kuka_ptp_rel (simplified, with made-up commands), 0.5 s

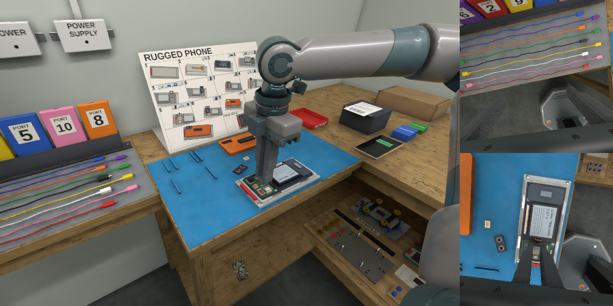R joints 131 58 -117 125 112 -86 -32, 458 -308 41, 0 0 -100, -100 -6 0, 15. L joints 145 35 -123 92 132 -94 44, 554 249 227, 0 0 -100, 0 -100 0, 128. Torso joints 462. Base. Head -28 34. Camera 132 -42 384, 73 -39 -56, -47 -88 0

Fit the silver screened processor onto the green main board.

R: PTP_REL {A1 -0.87, A2 0.23, A3 -0.15, A4 0.46, A5 -0.96, A6 0.56, A7 0.27}
R: GRIP(9.7)
